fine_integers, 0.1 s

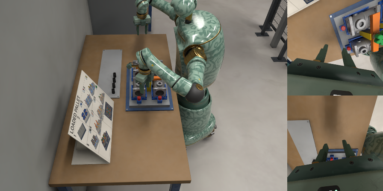R 397 -175 187, 0 0 -100, -98 -20 0, 46. L 398 393 192, 0 -1 -100, -56 -83 1, 46. Base. Camera 439 1333 1104, -3 -70 -72, -100 3 0
39686,-17523,18742,-24326,19874,-90,4613,39808,39308,19156,29983,-9156,9,4583,0,0,0

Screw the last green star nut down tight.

done
